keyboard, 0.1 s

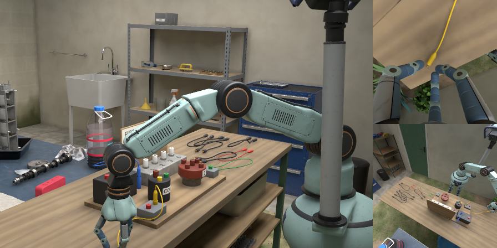R -165 595 999, 0 100 0, 100 0 -3, 20, tips 0 -34 146, 9 5 147, -8 5 147. Base. Camera 1491, 1 24 97, 100 -3 0

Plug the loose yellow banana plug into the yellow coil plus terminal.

> f3 w1
